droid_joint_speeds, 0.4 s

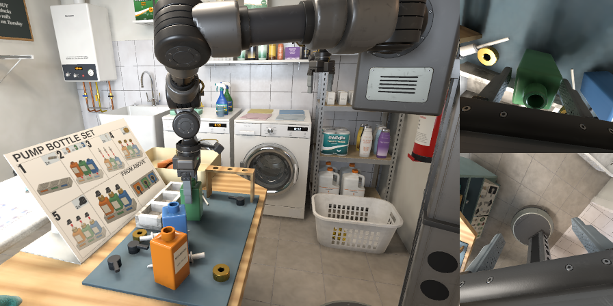R joints 134 54 -128 139 -72 16 -166, 369 -350 331, 0 0 -100, -42 -91 0, 110. L joints 89 42 -123 94 -57 -3 -6, 508 351 89, 0 0 -100, -52 85 0, 78. Torso joints 876. Base. Camera -2 883 453, 54 -78 -32, -82 -57 -1

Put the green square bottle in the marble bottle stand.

[0.00, 0.00, 0.00, 0.00, 0.00, 0.00, 0.00, 0.00, 0.00, 0.00, 0.00, 0.00, 0.00, 0.00, 0.00, 0.61, 0.000, 0.000, 0.000, 0.000]
